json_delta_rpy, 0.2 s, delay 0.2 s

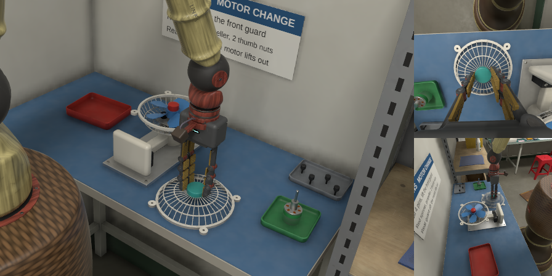R 461 -95 856, -1 0 -100, -20 98 0, 41. Base. Camera -216 -705 1565, 63 56 -54, 70 -71 9

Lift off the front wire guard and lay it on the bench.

{"arm": {"grip": 0.42}}
